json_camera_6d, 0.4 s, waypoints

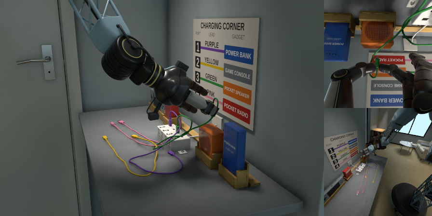R 132 2 881, 81 43 40, -31 -28 91, 5, tips 0 -17 159, 30 93 177, 0 11 161, -30 93 177. Camera 393, -2 -96 -27
{"arm": {"position": [0.132, 0.002, 0.881], "rotation": [-0.505, 0.858, 0.090, -0.308, -0.276, 0.910], "gripper": 0.005, "thumb": [0.000, -0.017, 0.159], "index": [0.030, 0.093, 0.177], "middle": [0.000, 0.011, 0.161], "ring": [-0.030, 0.093, 0.177]}}

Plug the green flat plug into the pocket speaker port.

{"arm": {"position": [0.133, 0.022, 0.886], "rotation": [-0.487, 0.869, 0.090, -0.291, -0.258, 0.921], "gripper": 0.000, "thumb": [0.000, -0.006, 0.152], "index": [0.030, 0.093, 0.176], "middle": [0.000, -0.005, 0.152], "ring": [-0.030, 0.094, 0.176]}}
